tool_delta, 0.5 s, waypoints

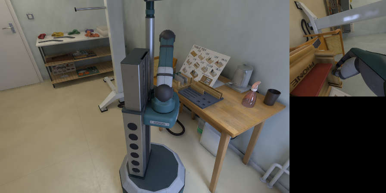R 210 652 1441, 51 79 35, -49 -7 87, 0, tips 15 38 124, 16 56 126, 6 45 62. Base. Camera 1475, -1 56 83, 100 2 0

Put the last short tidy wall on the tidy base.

R500500500500500500504t500496500i499505500m500497504 B500500500
